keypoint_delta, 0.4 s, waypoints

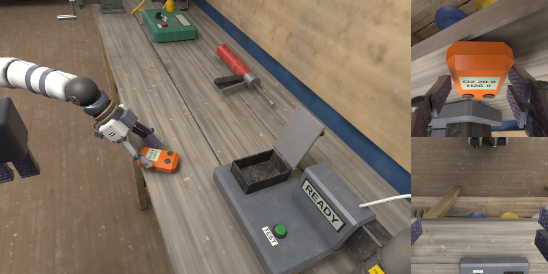R -167 253 123, 0 100 0, -38 0 92, 120. L -109 543 496, 65 76 -8, 13 0 99, 65. Camera 586, 5 69 72, 100 -8 0

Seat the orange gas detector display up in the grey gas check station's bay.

R500500500 L521428485493500499510500527
